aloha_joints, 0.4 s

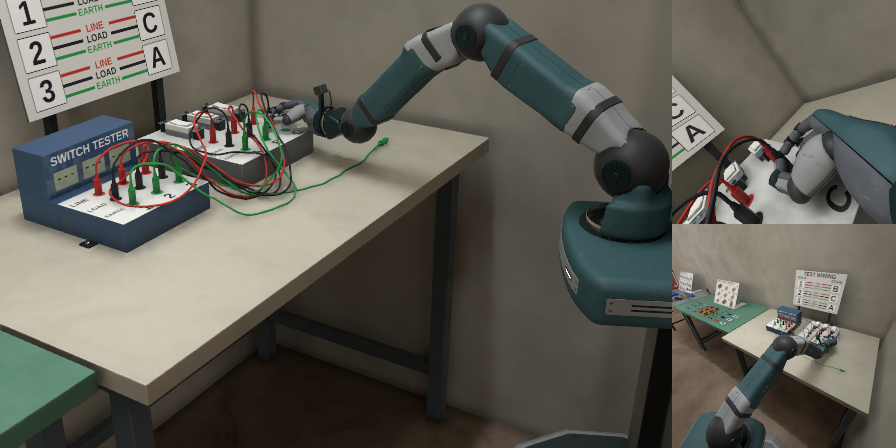R joints 35 54 82 -37 83, 739 -431 77, 98 4 -19, 4 -100 0, 2, tips 18 33 108, 19 55 108, 7 46 63. Torso joints 477. Base. Camera 374 1338 667, 11 -90 -43, -99 -12 -1
[0.610, 0.942, 1.426, -0.650, 1.454, 0.02, 0.018, 0.033, 0.108, 0.019, 0.055, 0.108, 0.007, 0.046, 0.063, 0.477, 0.000, 0.000, 0.000]

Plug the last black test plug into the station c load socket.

[0.612, 0.922, 1.414, -0.516, 1.383, 0.00, 0.020, 0.053, 0.096, 0.022, 0.038, 0.094, 0.007, 0.046, 0.063, 0.476, 0.000, 0.000, 0.000]
